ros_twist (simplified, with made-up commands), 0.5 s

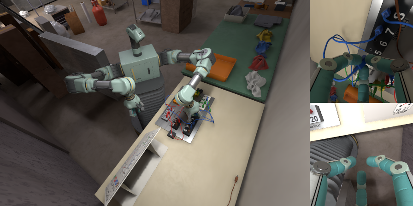R 436 -121 228, 0 0 -100, 0 -100 0, 23, tips 0 -19 146, 17 9 147, -17 10 147. L 529 261 137, 3 44 -90, -6 -89 -44, 10, tips 0 16 146, 11 -1 143, -11 -1 143. Base. Camera 944 -64 947, -59 8 -80, 27 96 -10

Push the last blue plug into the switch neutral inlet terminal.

right_twist: {linear: {x: 0.000, y: 0.000, z: 0.000}, angular: {x: 0.00, y: 0.00, z: 0.00}}
right_gripper: {position: 0.023}
right_thumb: {thumb_x: 0.000, thumb_y: 0.000, thumb_z: 0.000}
right_index: {index_x: 0.000, index_y: 0.000, index_z: 0.000}
right_middle: {middle_x: 0.000, middle_y: 0.000, middle_z: 0.000}
left_twist: {linear: {x: -0.002, y: -0.001, z: -0.087}, angular: {x: 0.10, y: -0.02, z: -0.41}}
left_gripper: {position: 0.000}
left_thumb: {thumb_x: 0.000, thumb_y: 0.000, thumb_z: 0.000}
left_index: {index_x: 0.000, index_y: 0.000, index_z: 0.000}
left_middle: {middle_x: 0.000, middle_y: 0.000, middle_z: 0.000}
cmd_vel: {linear: {x: 0.000, y: 0.000}, angular: {z: 0.000}}
